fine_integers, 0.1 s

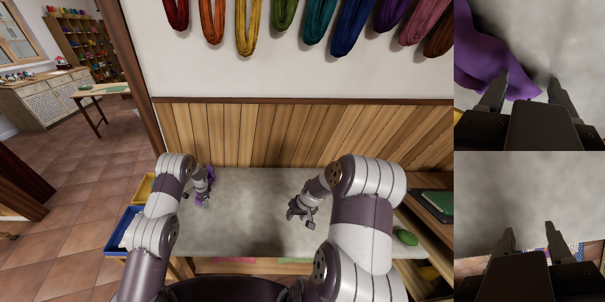R 386 -303 966, 8 1 -100, 0 -100 -1, 50. L 525 139 876, 2 1 -100, -88 -47 -3, 64. Base. Camera 39 10 1629, 78 0 -63, 0 -100 1
38620,-30252,96642,-31324,-22,-1200,5011,52460,13903,87616,-26776,16018,-218,6400,0,0,0

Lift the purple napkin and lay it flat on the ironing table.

38624,-30231,96643,-31323,-21,-1197,5010,52999,14198,87508,-26789,16051,-191,5896,-4,2,2
